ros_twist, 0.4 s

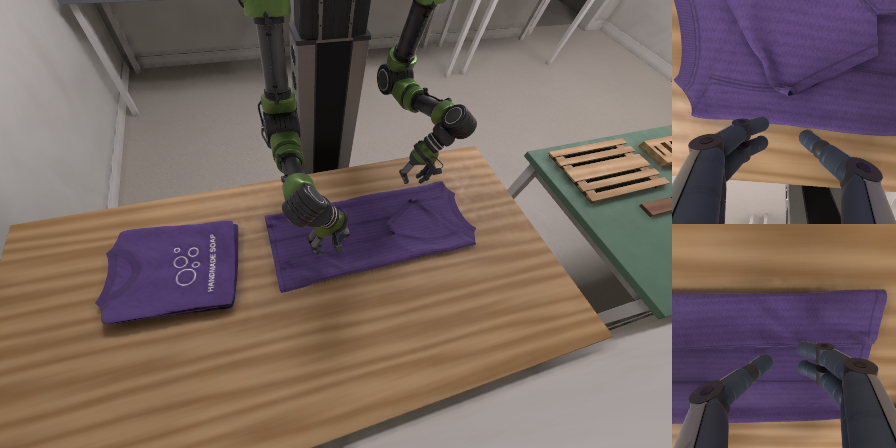R 507 -170 891, 0 -1 -100, 7 -100 1, 26, tips 0 -21 144, 12 22 146, -12 22 146. L 336 180 892, 0 0 -100, 0 -100 0, 33, tips 0 25 145, 12 -25 147, -12 -24 146. Base. Camera 892 -325 1663, -49 22 -84, 29 95 8

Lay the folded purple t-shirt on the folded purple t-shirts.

right_twist: {linear: {x: 0.037, y: 0.181, z: 0.003}, angular: {x: -0.01, y: 0.00, z: -0.04}}
right_gripper: {position: 0.033}
right_thumb: {thumb_x: 0.000, thumb_y: -0.011, thumb_z: 0.006}
right_index: {index_x: 0.000, index_y: 0.008, index_z: 0.003}
right_middle: {middle_x: 0.000, middle_y: 0.008, middle_z: 0.003}
left_twist: {linear: {x: 0.001, y: 0.001, z: -0.009}, angular: {x: 0.00, y: 0.00, z: 0.00}}
left_gripper: {position: 0.033}
left_thumb: {thumb_x: 0.000, thumb_y: 0.000, thumb_z: 0.000}
left_index: {index_x: 0.000, index_y: 0.000, index_z: 0.000}
left_middle: {middle_x: 0.000, middle_y: 0.000, middle_z: 0.000}
cmd_vel: {linear: {x: 0.000, y: 0.000}, angular: {z: 0.000}}
